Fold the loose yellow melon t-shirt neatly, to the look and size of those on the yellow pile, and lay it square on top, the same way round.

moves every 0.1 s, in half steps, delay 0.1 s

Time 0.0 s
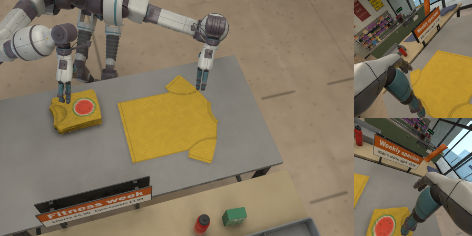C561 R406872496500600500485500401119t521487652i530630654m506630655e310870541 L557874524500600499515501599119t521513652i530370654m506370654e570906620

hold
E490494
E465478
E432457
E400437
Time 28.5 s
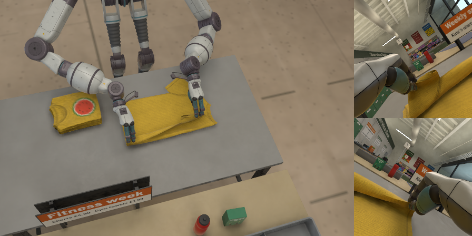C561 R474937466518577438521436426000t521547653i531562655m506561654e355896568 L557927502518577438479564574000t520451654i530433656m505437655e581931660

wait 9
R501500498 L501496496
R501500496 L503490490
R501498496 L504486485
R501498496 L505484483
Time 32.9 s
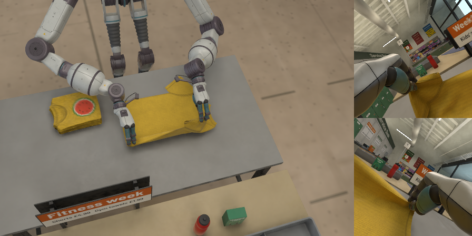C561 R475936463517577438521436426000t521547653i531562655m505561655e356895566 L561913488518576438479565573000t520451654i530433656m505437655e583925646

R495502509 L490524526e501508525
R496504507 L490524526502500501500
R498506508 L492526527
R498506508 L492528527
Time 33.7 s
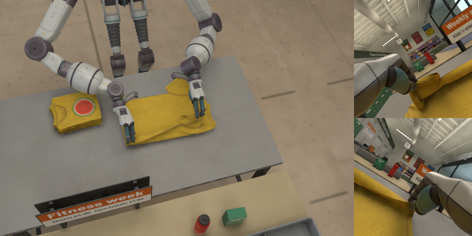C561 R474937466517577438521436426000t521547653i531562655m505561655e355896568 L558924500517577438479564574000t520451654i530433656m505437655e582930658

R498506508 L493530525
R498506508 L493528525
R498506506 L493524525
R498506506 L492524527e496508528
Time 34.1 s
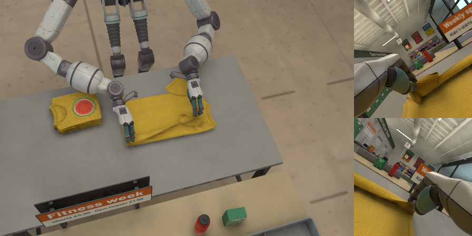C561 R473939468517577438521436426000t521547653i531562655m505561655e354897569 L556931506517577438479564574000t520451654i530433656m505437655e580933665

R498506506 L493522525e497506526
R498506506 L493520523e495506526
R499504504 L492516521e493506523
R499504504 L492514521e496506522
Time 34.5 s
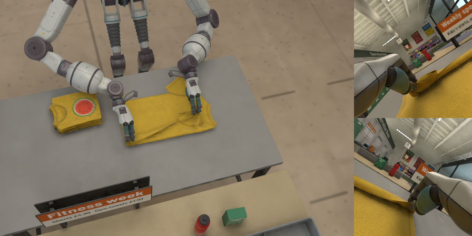C561 R473940469517577438521436427000t521547653i531562655m505561655e354897569 L555935511518577438479564574000t520451654i530433656m505437655e579935671

R499504504 L494512519e496506520
R499504504 L496510515e497504516
L497506510e497502510
Le499500504
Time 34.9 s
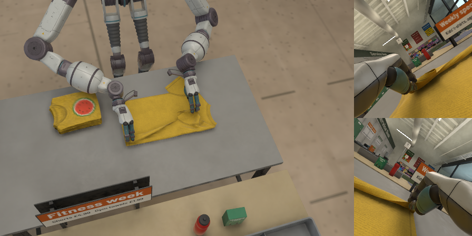C561 R473941470517577438521436426000t521547653i531562655m505561655e353898570 L553938515518577438479564574000t520451654i530433656m505437655e578936675

hold
hold
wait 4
L500498500t505463483i498526488m502513493
L500496500t504477490i499514493m501503496
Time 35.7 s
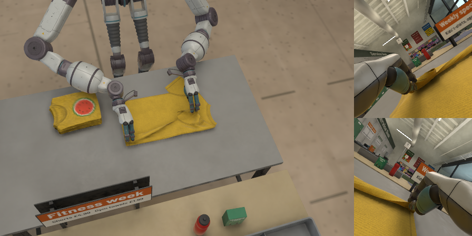C561 R472941470517577438521436426000t521547653i531562655m505561655e353898570 L553938516518577438479564574000t520451654i530433656m505437655e578936675

Lt501503498i499494499m500486500
L500496500t500519499i498483499m499484499
L500496500t501523500i499480500m499479500
L500496500t500521500i500483499m500486500
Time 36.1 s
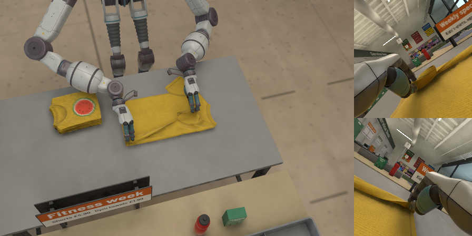C561 R472941470517577438521436426000t521547653i531562655m505561655e353898570 L553937515518577438479564574015t521459653i530423655m506423654e578936675

L499496504t500508500i500494499m500493500
L497492510t500501500
L497490516502500501500
L497490518504500501500
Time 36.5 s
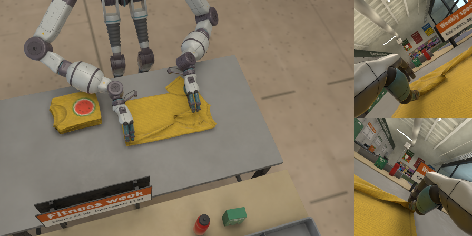C561 R472941470517577438521436426000t521547653i531562655m505561655e353898570 L553936517517577438479564574039t521472653i530412654m506413654e578936676

L496490520504500501500
L494488521504500501500
L494486521504500501500e517490507
L496486522506500502500
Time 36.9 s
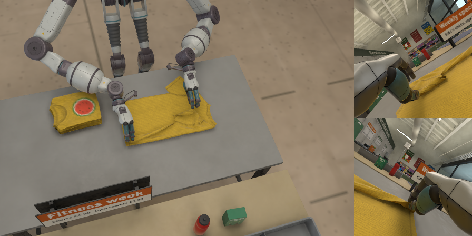C561 R472941470517577438521436426000t521547653i531562655m505561655e353898570 L552934521517579441479562576038t522471653i530412654m506413654e580935678

L496486520508500502500
L494486519508500502500
L493486519508500502500
L494486519508500502500
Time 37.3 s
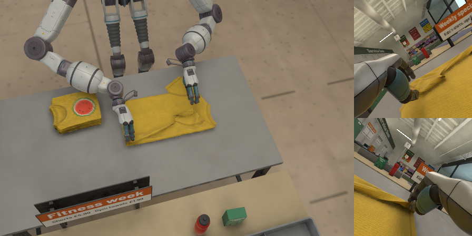C561 R472941470517577438521436426000t521547653i531562655m505561655e353898570 L551931526516582444478558579038t522471653i530412654m506413654e584932679

L494486519508500502500
L495488517508500502500
L496488513508500502500
Rm501488493 L497490512506500502500
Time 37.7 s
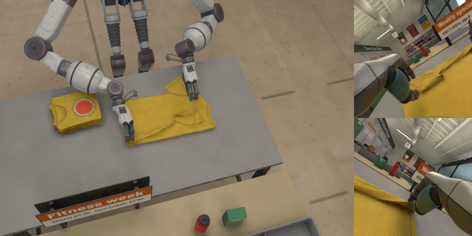C561 R472941470517577438521436426000t521547653i531562655m505561655e353898570 L550928530514585449477553582038t522471653i530412654m506413654e586930679

L497492510504500501500
L497494510504500501500
hold
L499498502
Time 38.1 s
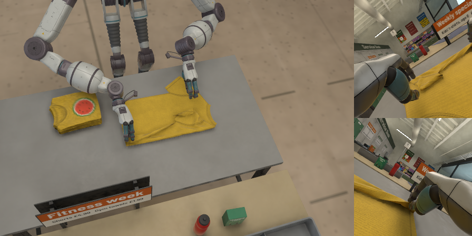C561 R472941470517577438521436426000t520547653i531562655m503560654e353898570 L549927532514586451477550583038t522471653i530412654m506413654e588929678

hold
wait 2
R499502504504500501500
R498504506506500502500
R498506508506500500500
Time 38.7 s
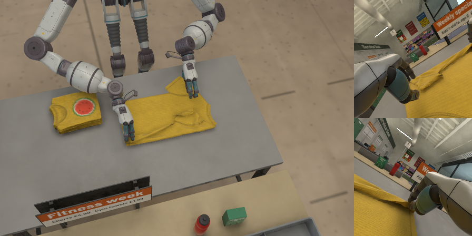C561 R472941471517578439522437425000t520547653i531562655m503560654e353898570 L549927532514586452476550583038t522471653i530412654m506413654e588929678

R497510510508500500500
R497508510508500502500
R498506508506500502500
hold
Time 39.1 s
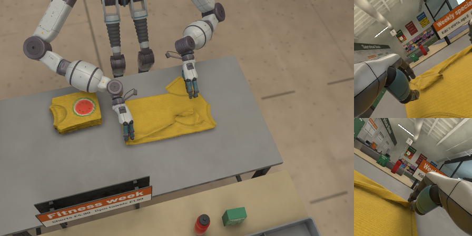C561 R472943473516581443522441422000t520547653i531562655m503560654e352897570 L549927532514586452476550583038t522471653i530412654m506413654e588929678

hold
R500500500
hold
Rt505535485
Rt504524490i498485493m503496496
R500498500t502504497i498504498m502510499
Rt501490500i499516500m501518501
Rt501486501i498519501m501519501
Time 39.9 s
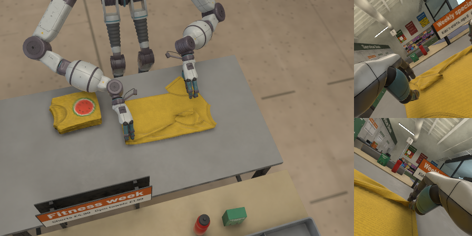C561 R472943473516581444522442422000t521548653i532564655m505563653e352897570 L549927532514586452476550583038t522471653i530412654m506413654e588929678

Rt501484502i498517500
Rt500493501i499506500m501505500
Rt500499500
Rt500502500i501498500m500499500
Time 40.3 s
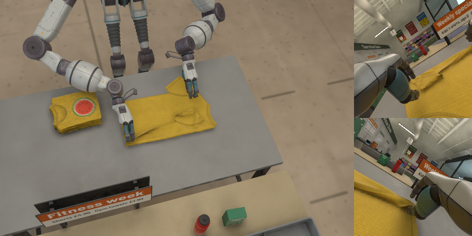C561 R472943473516581444522442422029t522533653i529583654m506582654e352896570 L549927532514586452476550583038t522471653i530412654m506413654e588929678

hold
R500498500
hold
R500496500
R499498502504500501500e498488493
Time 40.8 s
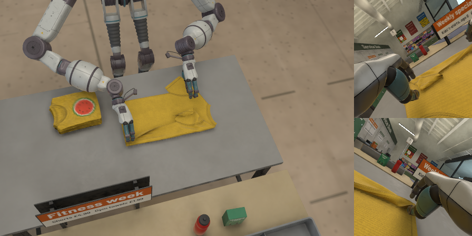C561 R472943473516581444522442422025t522535653i530581655m506581654e352896569 L549927532514586452476550583038t522471653i530412654m506413654e588929678

R498500506508500502500
R500500508510498503500
R500500508512498503500
R499500510513500504500
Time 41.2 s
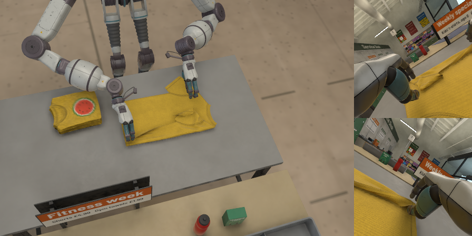C561 R471943474515584448523446419025t522535653i530581655m506581654e352894568 L549927532514586452476550583038t522471653i530412654m506413654e588929678

R499500510515500504500
R499500512515500504500
R496498513517500505500
R497500516517500505500
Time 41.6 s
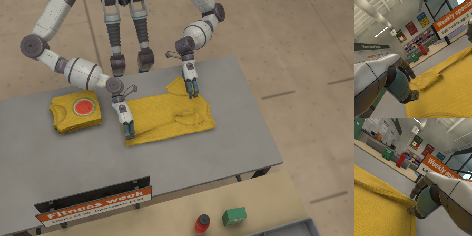C561 R471943477512590458525456414025t522535653i530581655m506581654e351891566 L549927532514586452476550583038t522471653i530412654m506413654e588929678

R495498517517500505500
R496498522517500505500e497476489
R496494522515500504500
R496492522513500504500
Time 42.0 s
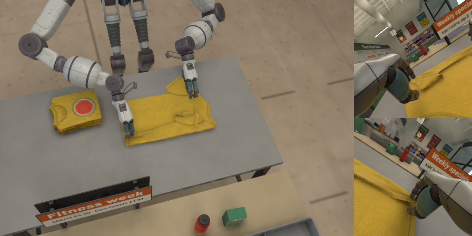C561 R470943482509595469526468409025t522535653i530581655m506581654e351887564 L549927532514586452476550583038t522471653i530412654m506413654e588929678

R493494523515500504500
R493488523515500504500
R496484522513498504500
R498482522512500503500
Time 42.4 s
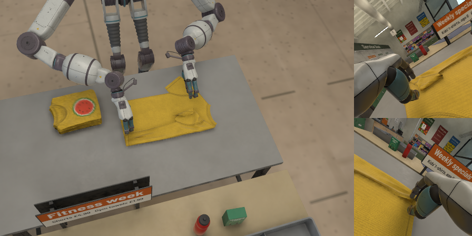C561 R469941487507598479527478406025t522535653i530581655m506581654e350883563 L549927532514586452476550583038t522471653i530412654m506413654e588929678

R496478520509500505500
R497476518507500504500
R497476516508500502500
R497478516508500502500e495480494
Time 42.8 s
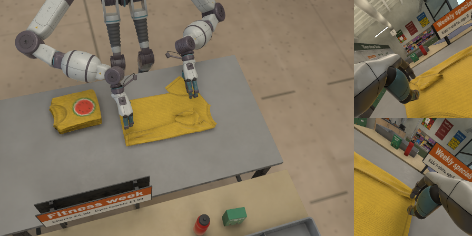C561 R468936492504599485527484405025t522535653i530581655m506581654e349880562 L549927532514586451476550583038t522471653i530412654m506413654e588929678

R496476513506500502500e496480493
R499476512506500502500
R499482512506500502500
R500480508504500501500
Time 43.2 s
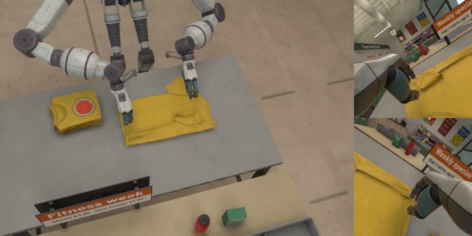C561 R467932495503599489527489404025t522535653i530581655m506581654e348877561 L549927532514586452476550583038t522471653i530412654m506413654e588929678

R500484506504500501500
R499490504504500501500
hold
hold
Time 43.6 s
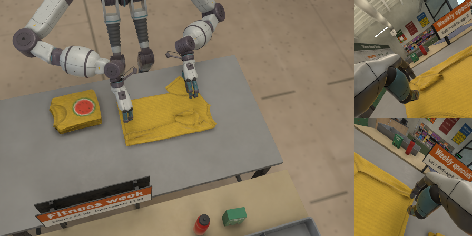C561 R467929496503600492527491404025t522535653i530581655m506581654e348876561 L549927532514586452476550583038t522471653i530412654m506413654e588929678

hold
L500500492506500502500
L502498486512500503500e510488465
L503496482515500504500e511484455
L504496480519500506500e508486450
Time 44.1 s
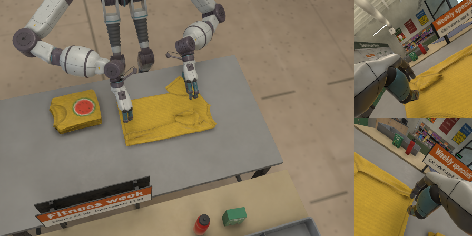C561 R467929496502600492527491404025t522535653i530581655m506581654e348875561 L549927531513588455476547585038t522471653i530412654m506413654e589928675

L503498476521500506500e504486443
L503498474523500507500e503484438
L504498472523500507500e502484434
L504498470525500507500e499484431
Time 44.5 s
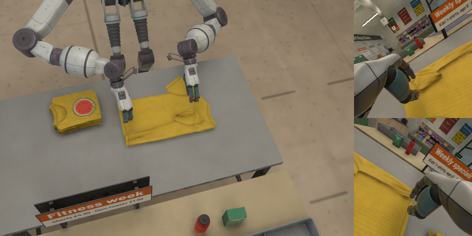C561 R467929496502600492527491404025t522535653i530581655m506581654e348875561 L550927527509595469474532591038t522471653i530413654m506413654e590925663

L505500468527500508500e494482427
L503498468527500508500e492478427
L504504466527500508500
L504506466529500508500
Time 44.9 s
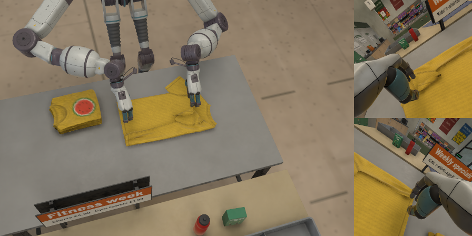C561 R467929496502600492527491404025t522535653i530581655m506581654e348875561 L550927521504599488473513595038t522471653i530413654m506413654e589922648

L506508466529500508500
L506510466527500508500
L504514470525500507500
L503516476523500507500
